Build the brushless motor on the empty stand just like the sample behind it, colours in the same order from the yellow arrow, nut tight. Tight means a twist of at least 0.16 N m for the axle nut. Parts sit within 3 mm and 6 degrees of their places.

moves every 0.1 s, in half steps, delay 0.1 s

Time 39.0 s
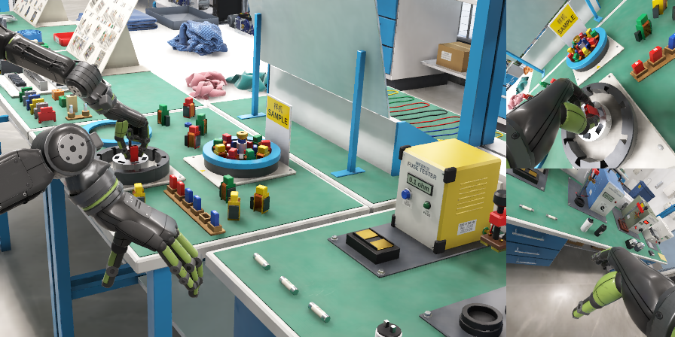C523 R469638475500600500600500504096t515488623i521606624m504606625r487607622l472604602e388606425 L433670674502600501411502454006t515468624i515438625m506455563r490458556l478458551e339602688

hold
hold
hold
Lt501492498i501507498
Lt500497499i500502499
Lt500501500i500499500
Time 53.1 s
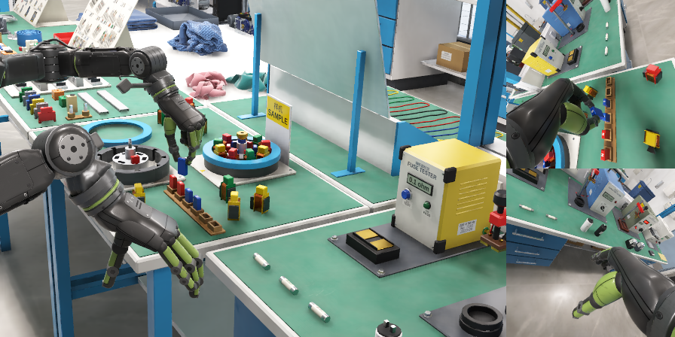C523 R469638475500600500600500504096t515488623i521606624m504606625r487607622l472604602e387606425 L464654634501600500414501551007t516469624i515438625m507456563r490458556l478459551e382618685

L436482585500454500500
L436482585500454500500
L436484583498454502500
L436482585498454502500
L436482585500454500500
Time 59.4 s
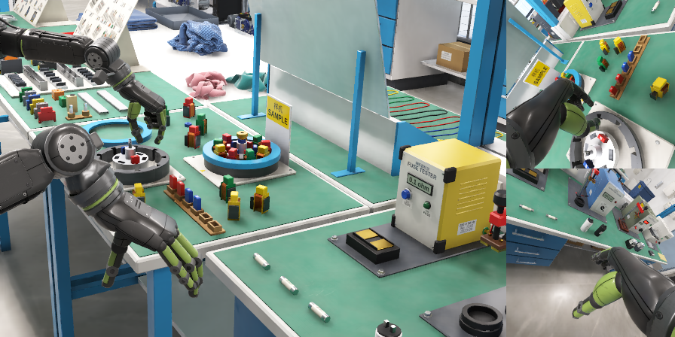C523 R469638475500600500600500504096t515488623i521606624m504606625r487607622l472604602e388606425 L445657662500600499401500513014t515474624i516432625m506456574r490460566l478461560e348607690

L568516415500560500500e604538494
L566516415500560500500
L564516415500558500500
L564518417498558500500
L562520417498558500500
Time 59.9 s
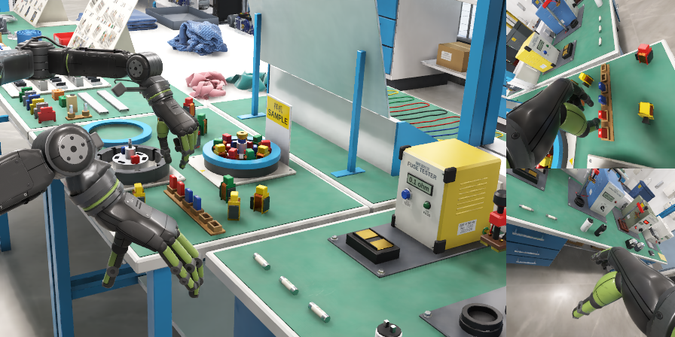C523 R469638475500600500600500504096t515488623i521606624m504606625r487607622l472604602e388606425 L462661639499600500423499564014t515474624i516432625m506456574r490460566l478461560e377618687

L551524431500548498500
L533530452500532498500
L518526476500518498500
L503512492
hold
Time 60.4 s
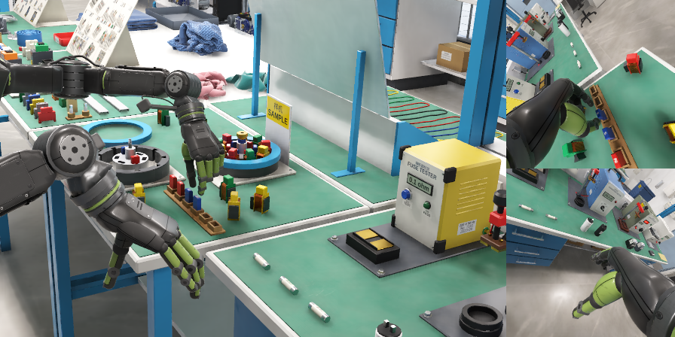C523 R469638475500600500600500504096t515488623i521606624m504606625r487607622l472604602e387606425 L474668623499600500452500588014t515474624i516432625m506456574r490460566l478461560e397625677

L498498502500500500500
hold
hold
L498508500500502498500t500501500i499499500
L496518502
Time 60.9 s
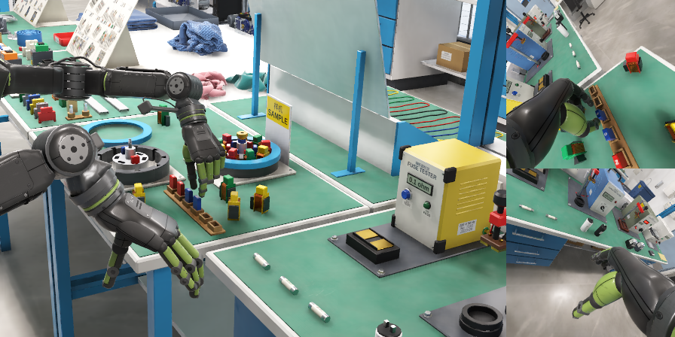C523 R469638475500600500600500504096t515488623i521606624m504606625r487607622l472604602e388606425 L474669623499600500453500588014t515474624i516432625m506456574r490460566l478461560e397626676

L496524502e498504500
L498522502
L498512500
L498504500
hold
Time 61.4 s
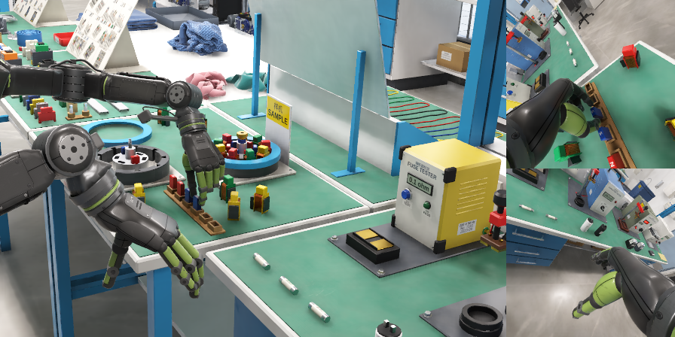C523 R469638475500600500600500504096t515488623i521606624m504606625r487607622l472604602e387606425 L474674623500600500454500589016t514475624i515431625m506456574r490460566l478461560e397627676

hold
hold
hold
L496498500
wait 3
Lt500496500i500505500
hold
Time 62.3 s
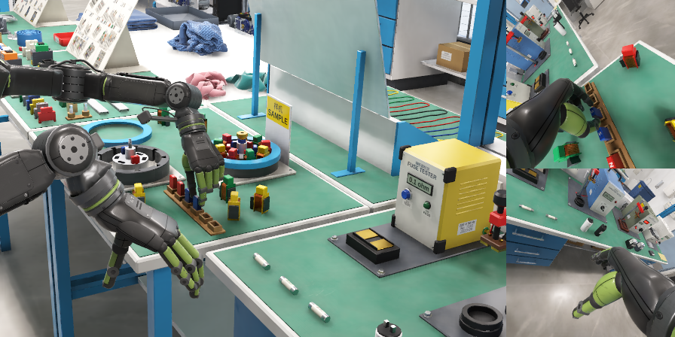C523 R469638475500600500600500504096t515488623i521606624m504606625r487607622l472604602e388606425 L474674623500600500453500589016t514474624i515431625m506456574r490460566l478461560e397627676

Li500506500
Lt500497500i500506500
Lt500497500i500506500
Li500502500
Lt501497499i501505498
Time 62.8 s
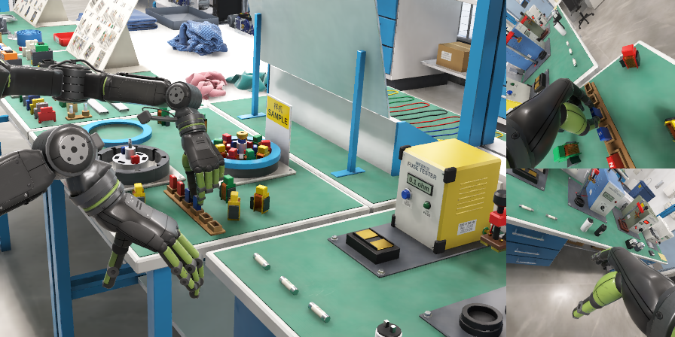C523 R469638475500600500600500504096t515488623i521606624m504606625r487607622l472604602e388606425 L474674623500600500453500588008t515470624i515438626m506456574r490460566l478461560e397627676

Lt501493498i501509497m500500498r500500498l501499498
Lt501489497i502512496m500500497r500500497
Ll501499497
Lt501488497m500500497r500500497
L496490502m500500497r500500497l501500498
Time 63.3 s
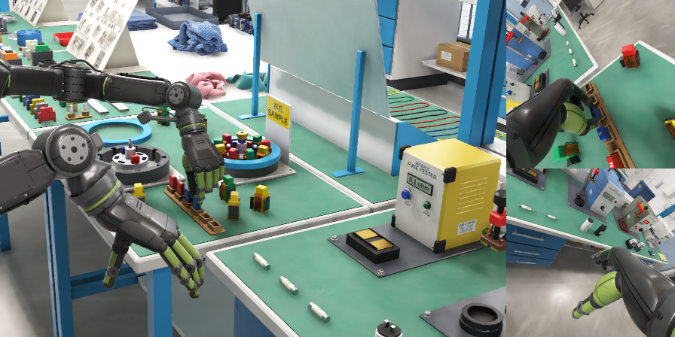C523 R469638475500600500600500504096t515488623i521606624m504606625r487607622l472604602e388606425 L474674623500600500453500588007t515470624i516440625m506456572r490460563l479460557e397627676

L496476502m500500497l500500498
L496462502m500500497r500500497l500500498
L494452503
L483442514500496500500m500500497r500499497l500499498
L467436531500490500500
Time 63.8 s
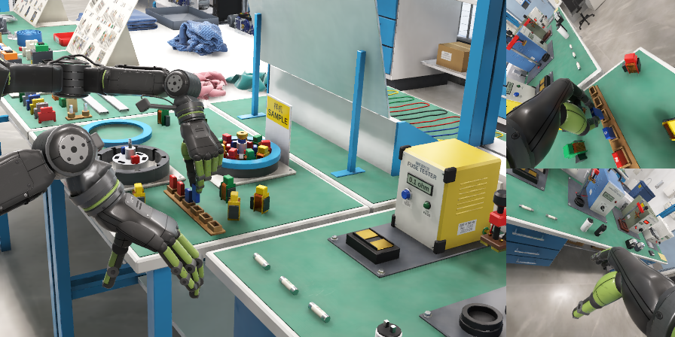C523 R469638475500600500600500504096t515488623i521606624m504606625r487607622l472604602e387606425 L473666624500600500453500588007t515470624i516440625m506455568r490460560l479460554e396625677

L448446547500486500500m500500497r500499498l500499498
L434468561500482500500
L429486569500480500500m500500497r500499498l500499498
L427492572500478500500
L427492572498478500500
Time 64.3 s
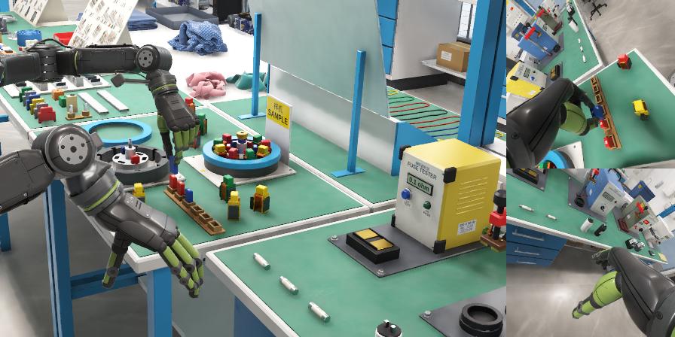C523 R469638475500600500600500504096t515488623i521606624m504606625r487607622l472604602e387606425 L458656639501600500440500580007t515470624i516440625m506455564r490458557l478458551e379618686

L425492572498478500500
L425492572500478500500
L425492572500478500500
L425494574500478500500
L423494576500478502500
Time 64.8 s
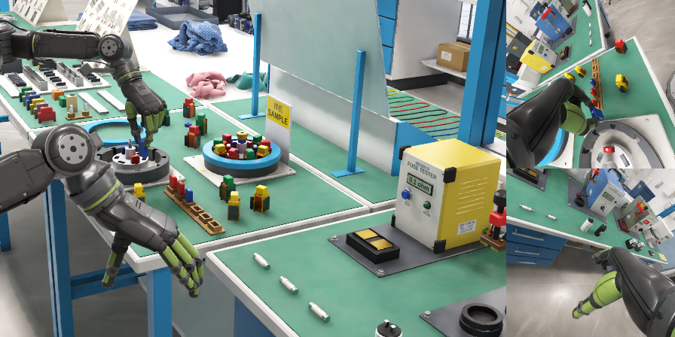C523 R469638475500600500600500504096t515488623i521606624m504606625r487607622l472604602e387606425 L439655659501600499424501565007t515470624i516440625m506455563r490458556l478458551e351609690

L432502567500480502500e422462482
L447516554502486502500e444476483
L467528535502492502500
L484538518502496502500
L495536507
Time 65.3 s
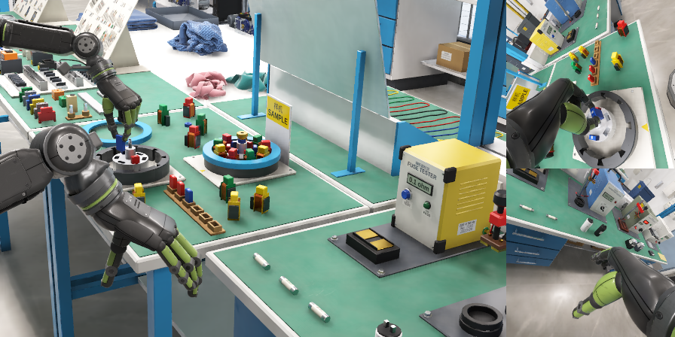C523 R468638475500600500600500504096t515488623i521606624m504606625r487607622l472604602e388606425 L425659673500600500416500555007t515470624i516440625m506455563r490458556l478458551e333599686

L500518502
hold
hold
hold
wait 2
L504500498
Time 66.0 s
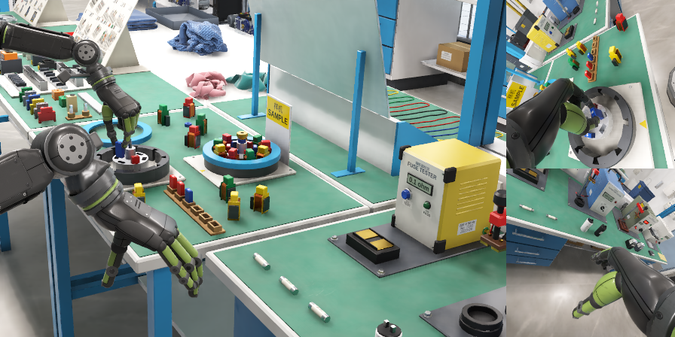C523 R469638475500600500600500504096t515488623i521606624m504606625r487607622l472604602e388606425 L425663673500600501416499554007t515470624i516440625m506455563r490458556l478458551e333599686

hold
hold
hold
L502502498498498498500
L503504494
L502506496
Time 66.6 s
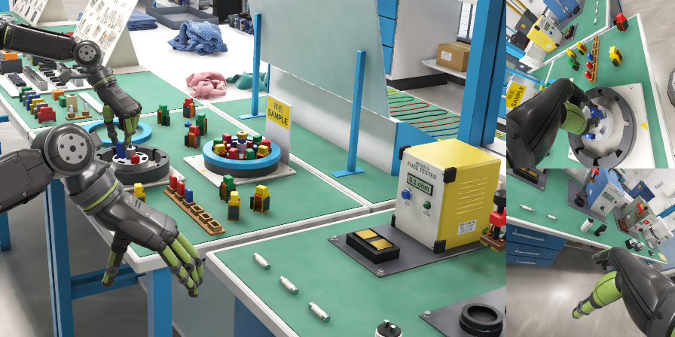C523 R469638475500600500600500504096t515488623i521606624m504606625r487607622l472604602e388606425 L425663673500600500416500554007t515470624i516440625m506455563r490458556l478458551e333600687

L502508498
L500512500
L500516500
L500520500500498500500
L502522498
